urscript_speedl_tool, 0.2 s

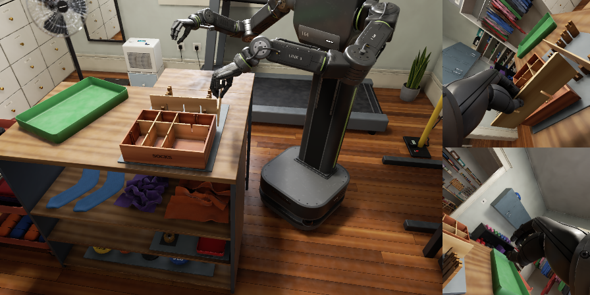R -201 507 1329, -48 64 -60, -40 -77 -50, 20, tips 12 23 104, 20 55 105, 6 56 105, -9 34 55, -18 33 50. L -17 538 917, -20 96 -19, 98 19 -6, 0, tips 12 -32 104, 19 -43 105, 5 -43 105, -9 -36 47, -19 -35 43. Base. Camera 1320, -1 64 77, 100 2 0

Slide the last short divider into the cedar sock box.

speedl(in_tool([-0.003, -0.001, 0.000, 0.00, 0.00, 0.00]), a=5) # right
rq_move(192) # right
set_thumb([0.000, 0.000, 0.000]) # right
set_index([0.000, 0.000, 0.000]) # right
set_middle([0.000, 0.000, 0.000]) # right
set_ring([0.000, 0.000, 0.000]) # right
set_little([0.000, 0.000, 0.000]) # right
speedl(in_tool([0.002, -0.002, 0.000, 0.00, 0.00, 0.00]), a=5) # left
rq_move(255) # left
set_thumb([0.000, 0.000, 0.000]) # left
set_index([0.000, 0.000, 0.000]) # left
set_middle([0.000, 0.000, 0.000]) # left
set_ring([0.000, 0.000, 0.000]) # left
set_little([0.000, 0.000, 0.000]) # left
set_base([0.223, 0.082, -0.28])
